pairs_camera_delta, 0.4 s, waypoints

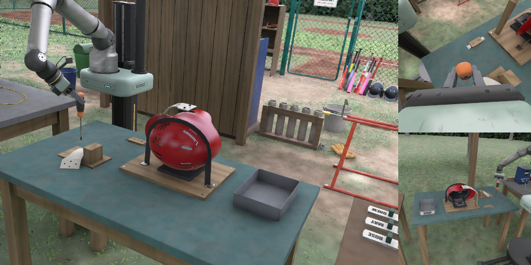R -478 -132 1481, 52 58 63, 53 35 -77, 33. Base. Camera 656, 8 -93 -37

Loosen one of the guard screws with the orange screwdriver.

position x=-12 y=+17 z=+0 rotation rx=+6.9 ry=+4.6 rz=-10.0 grip=-33 | base forward=+0 left=+1 turn_left=+0.0
